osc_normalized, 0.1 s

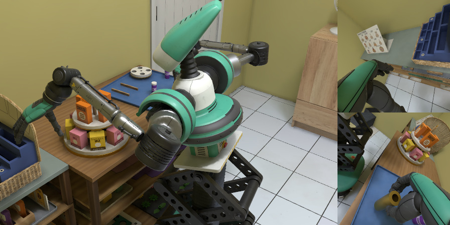R 293 -413 868, 0 0 -100, 27 96 0, 26, tips 15 27 124, 23 69 125, 6 68 125, -10 40 61, -21 39 55. L 360 490 1088, -1 0 -100, -81 -59 1, 96, tips 15 12 123, 21 -106 124, 4 -106 125, -13 -107 122, -28 -104 102. Base. Camera -412 1175 1753, 38 -77 -52, -89 -45 2

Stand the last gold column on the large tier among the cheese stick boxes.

[0.033, 0.076, 0.086, -0.001, -0.001, -0.026, 0.76, 0.000, 0.000, 0.000, 0.000, 0.000, 0.000, 0.000, 0.000, 0.000, 0.000, 0.003, -0.008, 0.000, 0.000, 0.000, 0.000, 0.000, 0.000, 0.000, 0.000, 0.000, -1.00, 0.000, 0.000, 0.000, 0.000, 0.000, 0.000, 0.000, 0.000, 0.000, 0.000, 0.000, 0.000, 0.000, 0.000, 0.000, 0.000, 0.000, 0.000]
